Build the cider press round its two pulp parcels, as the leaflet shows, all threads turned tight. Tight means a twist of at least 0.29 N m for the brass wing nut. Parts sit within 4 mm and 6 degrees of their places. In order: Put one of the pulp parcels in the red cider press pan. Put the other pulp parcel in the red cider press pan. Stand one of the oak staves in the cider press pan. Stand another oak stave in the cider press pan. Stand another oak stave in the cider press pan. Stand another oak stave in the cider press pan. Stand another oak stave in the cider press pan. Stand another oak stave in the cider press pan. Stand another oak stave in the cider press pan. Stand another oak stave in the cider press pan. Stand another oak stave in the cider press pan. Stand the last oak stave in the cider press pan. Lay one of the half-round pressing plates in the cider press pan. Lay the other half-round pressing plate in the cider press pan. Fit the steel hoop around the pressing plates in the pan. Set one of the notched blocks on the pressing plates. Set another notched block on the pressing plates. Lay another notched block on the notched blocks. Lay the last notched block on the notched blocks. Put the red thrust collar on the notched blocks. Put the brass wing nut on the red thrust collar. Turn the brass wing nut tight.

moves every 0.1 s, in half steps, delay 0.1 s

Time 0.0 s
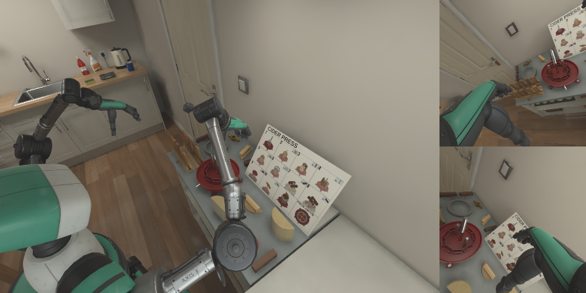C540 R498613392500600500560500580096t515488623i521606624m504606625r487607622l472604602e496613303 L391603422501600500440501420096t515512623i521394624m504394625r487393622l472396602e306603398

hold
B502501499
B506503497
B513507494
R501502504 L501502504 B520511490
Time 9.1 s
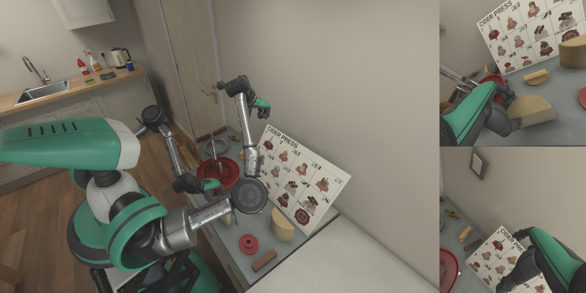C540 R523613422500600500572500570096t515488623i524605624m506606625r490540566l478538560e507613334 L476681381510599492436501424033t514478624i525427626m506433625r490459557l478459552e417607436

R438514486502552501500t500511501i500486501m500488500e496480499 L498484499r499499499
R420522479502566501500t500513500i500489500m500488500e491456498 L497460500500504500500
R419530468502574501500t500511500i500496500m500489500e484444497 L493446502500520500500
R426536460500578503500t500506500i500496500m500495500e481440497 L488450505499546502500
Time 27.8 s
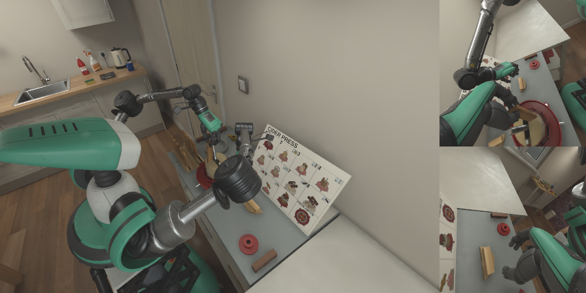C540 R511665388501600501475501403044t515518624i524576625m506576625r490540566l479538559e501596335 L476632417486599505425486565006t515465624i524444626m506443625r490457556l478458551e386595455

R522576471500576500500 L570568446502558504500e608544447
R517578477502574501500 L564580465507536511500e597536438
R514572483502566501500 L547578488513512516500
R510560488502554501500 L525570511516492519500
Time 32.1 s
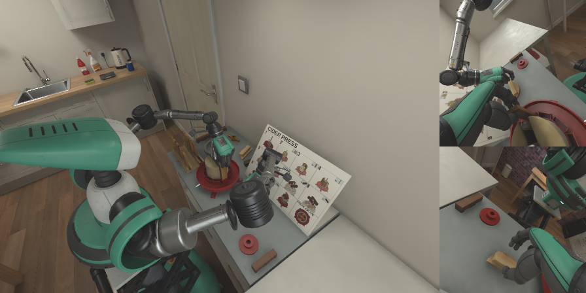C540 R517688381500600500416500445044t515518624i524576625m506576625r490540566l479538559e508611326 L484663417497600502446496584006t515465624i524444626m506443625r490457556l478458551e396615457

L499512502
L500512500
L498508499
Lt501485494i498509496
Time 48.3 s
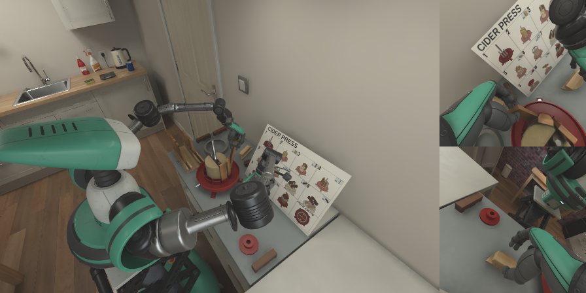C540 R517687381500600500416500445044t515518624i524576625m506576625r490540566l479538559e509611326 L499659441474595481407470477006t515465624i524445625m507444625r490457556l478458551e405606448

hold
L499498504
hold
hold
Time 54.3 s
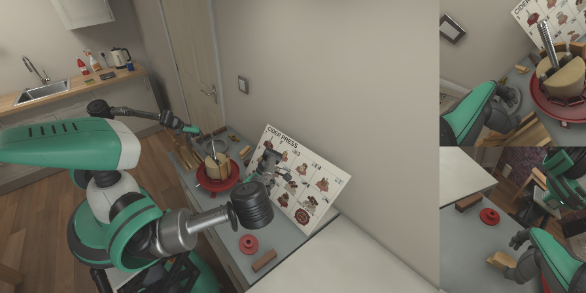C540 R517688381500600500416500445044t515518624i524576625m506576625r490540566l479538559e509612326 L446665459501600500411501454024t515473624i523434625m506434626r490460565l478461559e340607462

L391534523499492502500t500498500i500503500m500503500
L425532517500496503500t500495500i500505500m500506500
L460536510i500505500
L485538508i500505500m500506500
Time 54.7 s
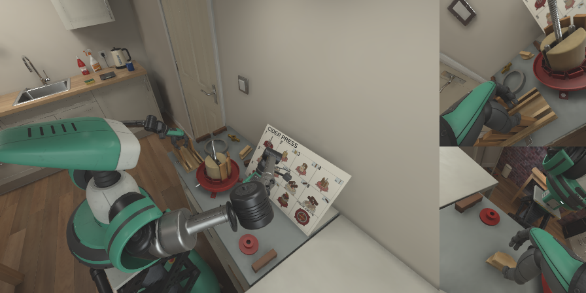C540 R517687381500600500416500445044t515518624i524576625m506576625r490540566l479538559e509611326 L426670462503600500414503449016t518467623i523436626m506436626r490460566l478461559e319623454

L495536509499498504500t495505503i500505500m500505500
Li500505500
Lt494512506m500501500
Lt494511505i500501499m500501499
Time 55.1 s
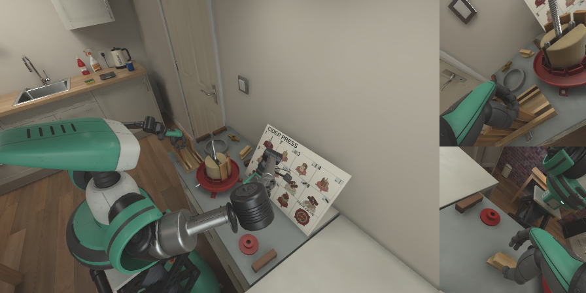C540 R517688381500600500416500445044t515518624i524576625m506576625r490540566l479538559e509612326 L425671463503600501414503448000t521454619i524441626m506442626r490460566l478461559e318624453

Lt494510505i500501499
hold
Li500501500
Lt494513505m500502499
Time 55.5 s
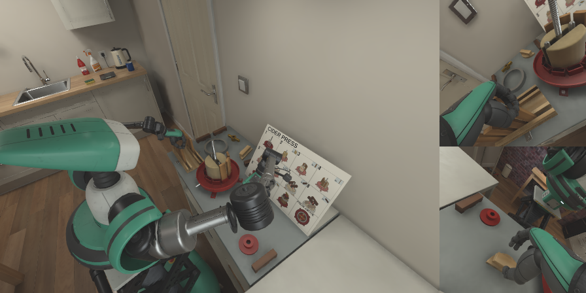C540 R517687381500600500416500445044t515518624i524576625m506576625r490540566l479538559e509612326 L425671462503600501414503448000t521452619i524441626m506441626r490460566l478461559e318624453

L496532507t494508504i499505499m500505498r500500499l501500499
Lt494508503r500500498l501500498
Lr500500497
Ll500500498
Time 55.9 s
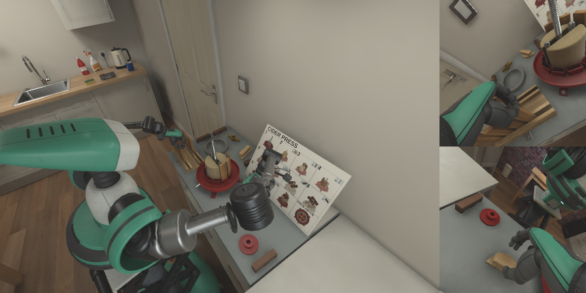C540 R517687381500600500416500445044t515518624i524576625m506576625r490540566l479538559e509612326 L425671462503600501414503449000t521453619i524442626m506443625r490460565l479460558e318624453

Lr500499498
hold
hold
L497518503499500502500
L500506500500500500500t494511504i500499499m500499499r500501501l500500501
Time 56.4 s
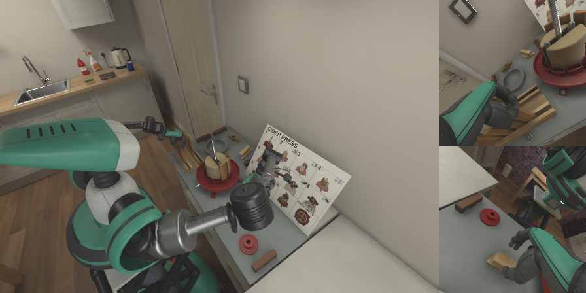C540 R517687381500600500416500445044t515518624i524576625m506576625r490540566l479538559e509612326 L425671462503600501414503449000t521453619i524442626m506443625r490459562l479460556e318624453

L502504501t494516505i500494500m500493500r500501503l500500502
Lt495518505i500491500m500490501l500501502
Lt496518504l500500502
Lt495516503i500496500r500500502
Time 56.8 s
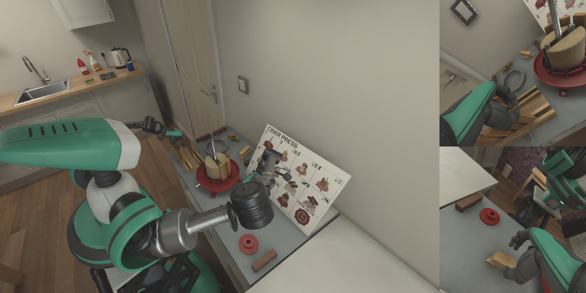C540 R517687381500600500416500445044t515518624i524576625m506576625r490540566l479538559e509611326 L425670462504600501414504449012t518464622i524436625m506436625r490460565l479461558e317625453

L497512503500500500500t495514502
L500504503t498505501m500499500
Lt501498500
L501496498t501495500
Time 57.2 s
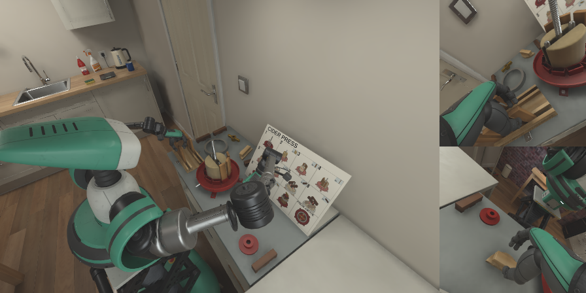C540 R517687381500600500416500445044t515518624i524576625m506576625r490540566l479538559e509611326 L425672463504600500414503449029t514478625i524434625m506434625r490460566l478461559e317625453

L501482498
L500468500
L496472505500500503500
L495488506498500506500
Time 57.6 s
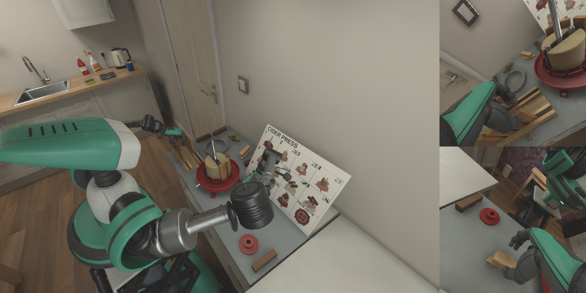C540 R517687381500600500416500445044t515518624i524576625m506576625r490540566l479538559e509611326 L425668462504600501414504449024t515473625i524434625m506434625r490460566l478461559e317624453

L496498505
hold
hold
hold
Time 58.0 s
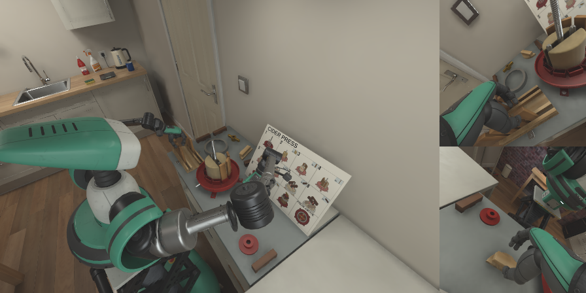C540 R517687381500600500416500445044t515518624i524576625m506576625r490540566l479538559e509611326 L424667463501600500414501449024t515473625i524434625m506433625r490460566l478461559e318624453

hold
L500502500
hold
hold
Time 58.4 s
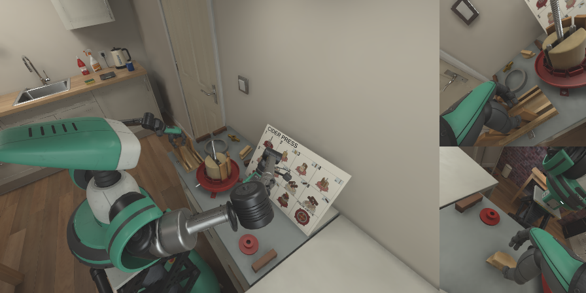C540 R517687381500600500416500445044t515518624i524576625m506576625r490540566l479538559e509611326 L424667463501600500414501449024t515473625i524434625m506433625r490460566l478461559e318624453

hold
L500516500500498500500
L500532503t500496500i500503500m500503500
L500540503t500494500i500505500m500505500
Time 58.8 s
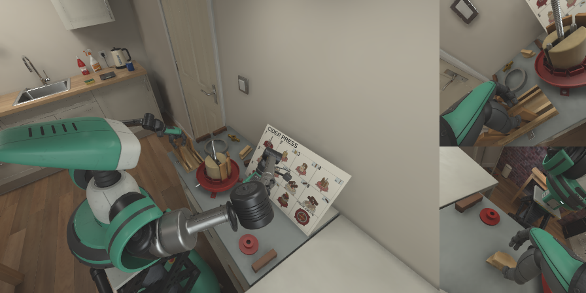C540 R517687381500600500416500445044t515518624i524576625m506576625r490540566l479538559e509611326 L424669463501600500415501448024t515473625i524434625m506434625r490460566l478461559e318624453

L500532503t500494500i500505500m500505500
L500520500t500494500i500505500m500506500
L500510500t500494500i500505500m500506500
Lt500497500i500503500m500503500
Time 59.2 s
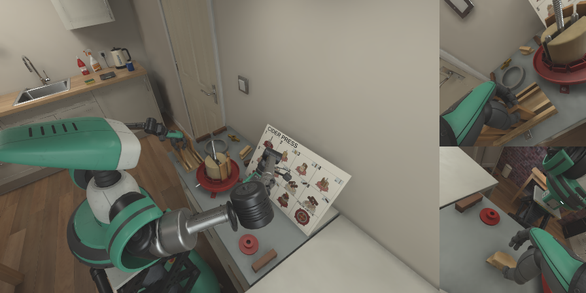C540 R517687381500600500416500445044t515518624i524576625m506576625r490540566l479538559e509611326 L424674464501600500415501448012t515466625i524439625m506439626r490460566l478461559e318625454

Lt501493498i499503499m500503499r500500499
Lt502485494i499506497m500505496r500500497l500500498
Lt502483493i499507497m500507496l501500497
Lr500500497
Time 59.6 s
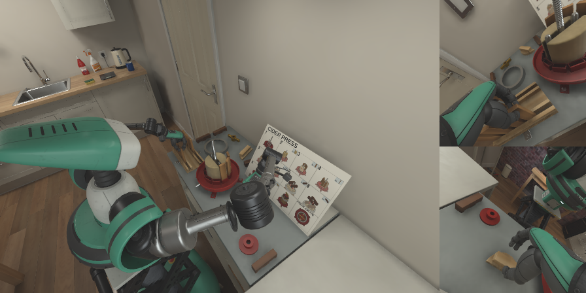C540 R517687381500600500416500445044t515518624i524576625m506576625r490540566l479538559e509611326 L424675464501600500415501448007t515464625i523441625m506442625r491460565l478461559e318625454

Lt502482493i498509497m499509496r500500497l501499498
Lt502481493l501500498
Li498510497m499510496r499500497l500500498
L498494499r499500497l500500498
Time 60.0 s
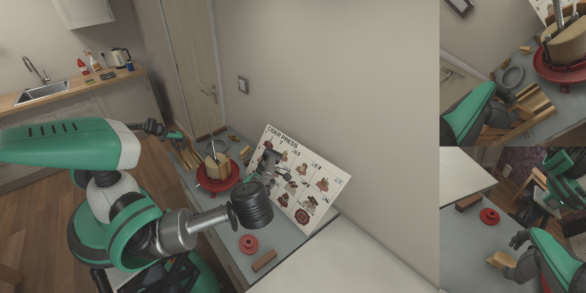C540 R517687381500600500416500445044t515518624i524576625m506576625r490540566l479538559e509611326 L424675464501600500415501448006t515462624i523441625m506442625r491460561l479460555e318625454

L498470499
L507446498r500499497l500499498
L541440501497496503500
L578450504492490506500
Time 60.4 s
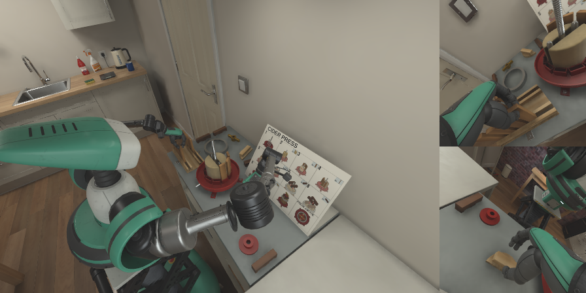C540 R517687381500600500416500445044t515518624i524576625m506576625r490540566l479538559e509611326 L425668464501600500415501448006t515463624i524442625m507442625r490460558l479459553e318624454

L610464504488486511500m499509496r500499499l500499498
L624472503487486510500
L626474500488486508500
L625474499489484507500t502482493i498509497m499508496r500499499
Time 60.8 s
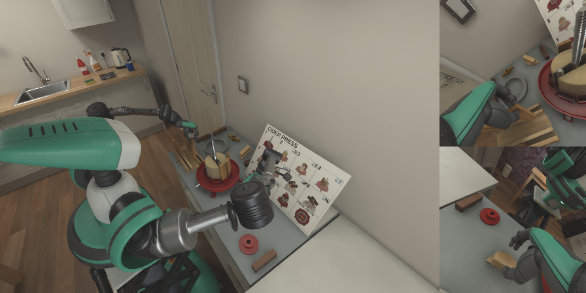C540 R517688381500600500416500445044t515518624i524576625m506576625r490540566l479538559e509611326 L446661465495599491420490441006t515463624i524442625m506442625r490459557l478458551e341608462

L623478495492480503500
L624480490493478502500e633470482
L622482480490478502500e634480472
L617482468486480504500e628490464
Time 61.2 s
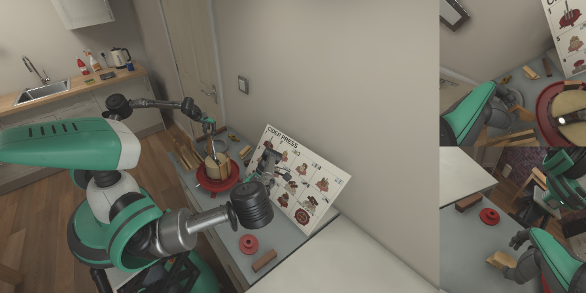C540 R517687381500600500416500445044t515518624i524576625m506576625r490540566l479538559e509611326 L467658464492598484428484433006t515463624i523442625m506442625r490458556l478458551e369601462

L598486460482482506500e611502463
L573494460482486506500e587508466
L540514471488492505500e551514480
L514524480t502481493i499510496m500509496r499499499e515510495
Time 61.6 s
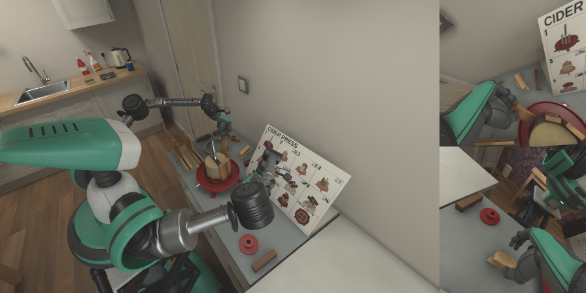C540 R517688381500600500416500445044t515518624i524576625m506576625r490540566l479538559e509612326 L489655456490595471438471427006t515463624i523442625m506442625r490458556l478458551e392600455

L498524490e500508503
L497508497e496500502
hold
L500498500501500498500
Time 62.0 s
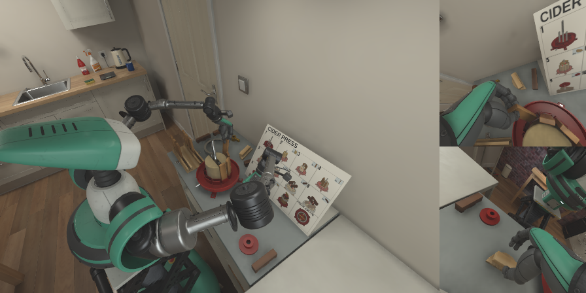C540 R517687381500600500416500445044t515518624i524576625m506576625r490540566l479538559e509611326 L489659454490595470439470427006t515463624i524442625m506442625r489457556l478458551e394602454

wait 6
L500498500
hold
hold
hold
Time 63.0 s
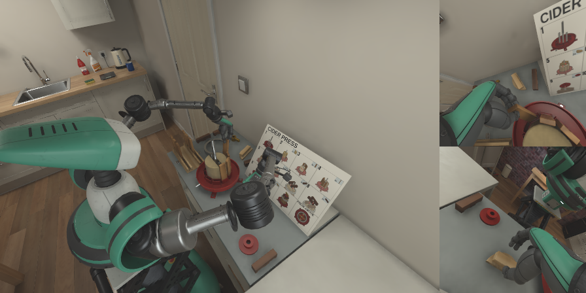C540 R517688381500600500416500445044t515518624i524576625m506576625r490540566l479538559e509611326 L489658454490595470439471427006t515463624i524442625m506442625r489457556l478458551e394601454

L500500497
L498504493498498499500
L497508492497496497500
L497510495
L497510497
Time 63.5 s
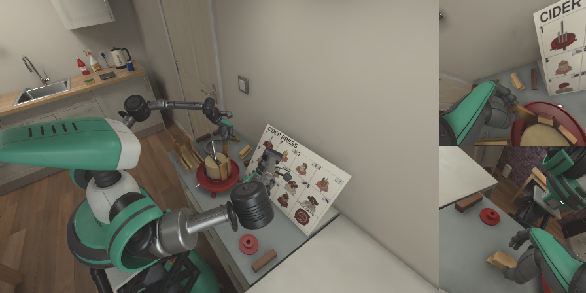C540 R517688381500600500416500445044t515518624i524576625m506576625r490540566l479538559e509611326 L489660453492595469440471426006t515463624i524442625m506442625r489457556l478458551e393602455

L500510500
L499508504
L499504507
L498502512
